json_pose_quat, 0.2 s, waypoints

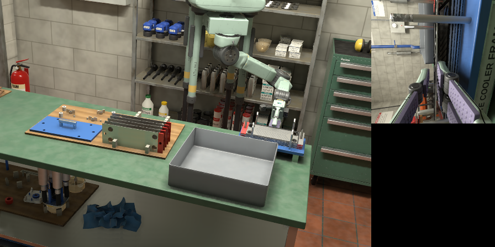R 752 121 93, 90 -40 -19, -17 8 -98, 12. Base. Camera 2413 -536 870, -90 14 -42, 13 99 7
{"arm": {"position": [0.752, 0.121, 0.093], "rotation": [0.347, -0.420, 0.647, -0.534], "gripper": 0.012}, "base": [0.000, 0.000, 0.000]}

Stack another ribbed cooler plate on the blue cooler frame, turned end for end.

{"arm": {"position": [0.733, 0.129, 0.095], "rotation": [0.347, -0.419, 0.647, -0.534]}}
